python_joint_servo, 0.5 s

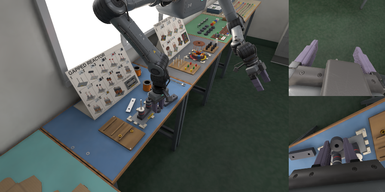R joints -22 97 -31 121 -39 -18 -62, 216 -461 98, 0 0 -100, -12 -99 0, 33. L joints 34 15 -69 94 19 -75 51, 563 0 175, 71 0 -71, 0 -100 0, 94. Torso joints 546. Base. Camera 647 -1016 799, -52 54 -66, 73 68 -1
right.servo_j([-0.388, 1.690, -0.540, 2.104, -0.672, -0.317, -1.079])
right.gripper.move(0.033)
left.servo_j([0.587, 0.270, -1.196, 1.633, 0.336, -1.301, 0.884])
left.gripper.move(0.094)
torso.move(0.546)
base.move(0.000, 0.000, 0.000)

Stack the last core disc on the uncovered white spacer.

right.servo_j([-0.278, 2.101, -0.949, 2.287, -0.267, -0.180, -1.089])
right.gripper.move(0.027)
left.servo_j([0.586, 0.270, -1.195, 1.633, 0.335, -1.301, 0.883])
